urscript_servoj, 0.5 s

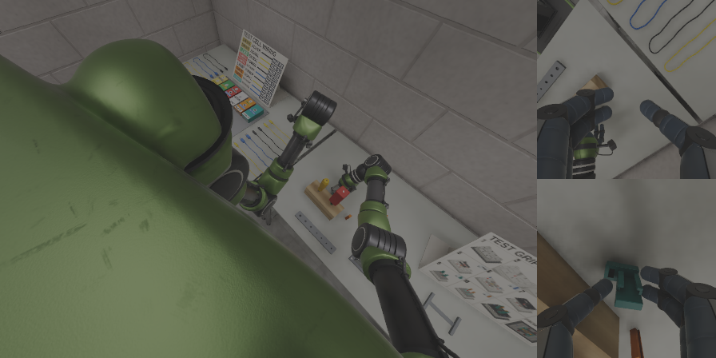R joints -25 38 42 32 -101 58, 568 59 52, 2 -2 -100, 84 -54 3, 30, tips 0 -24 146, 12 24 147, -12 23 147. L joints 4 11 130 -23 -105 -157, 492 293 301, 0 0 -100, 77 64 0, 29, tips 0 24 145, 12 -22 146, -12 -23 147. Torso joints 724. Base. Camera 75 48 888, 28 32 -90, 75 -66 0
servoj([-0.4292, 0.6695, 0.7265, 0.5517, -1.7673, 1.0055]) # right
rq_move(194) # right
set_thumb([0.000, -0.024, 0.146]) # right
set_index([0.012, 0.024, 0.147]) # right
set_middle([-0.012, 0.023, 0.147]) # right
servoj([0.0756, 0.1888, 2.2642, -0.3951, -1.8290, -2.7418]) # left
rq_move(196) # left
set_thumb([0.000, 0.024, 0.145]) # left
set_index([0.012, -0.022, 0.146]) # left
set_middle([-0.012, -0.023, 0.147]) # left
set_torso([0.724])
set_base([0.000, 0.000, 0.0000])

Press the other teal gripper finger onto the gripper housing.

servoj([-0.4297, 0.6658, 0.7331, 0.5522, -1.7694, 1.0075]) # right
rq_move(218) # right
set_thumb([0.000, -0.020, 0.145]) # right
set_index([0.012, 0.015, 0.147]) # right
set_middle([-0.012, 0.020, 0.146]) # right
set_index([0.012, -0.023, 0.146]) # left
set_middle([-0.012, -0.023, 0.146]) # left
